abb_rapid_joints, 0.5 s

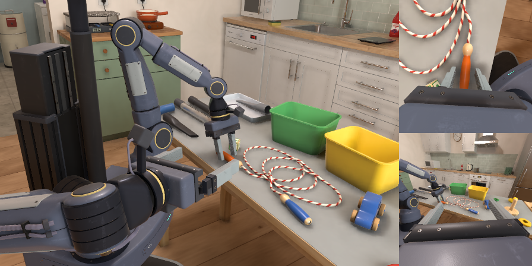R joints -78 -46 -64 97 17 67 102, 381 -263 277, 33 94 -7, 94 -31 14, 110. L joints 62 -23 47 131 14 48 120, 316 234 25, 27 -15 -95, -57 -82 -3, 46. Torso joints 274. Base. Camera 532 -766 573, -27 87 -42, 95 31 2
T_ROB_R: MoveAbsJ [-78.1,-45.6,-64.2,96.7,16.6,67.2,101.5], vmax, fine, tool0;
T_ROB_R: g_MoveTo 110.0;
T_ROB_L: MoveAbsJ [61.6,-23.2,46.8,131.2,13.7,47.6,120.1], vmax, fine, tool0;
T_ROB_L: g_MoveTo 45.5;
Set_torso [273.9];
Set_base [0.0,0.0,0.0];

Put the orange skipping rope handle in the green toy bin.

T_ROB_L: MoveAbsJ [62.8,-21.6,49.0,132.4,12.7,44.4,121.0], vmax, fine, tool0;
T_ROB_L: g_MoveTo 37.5;
Set_base [0.1,0.0,0.0];
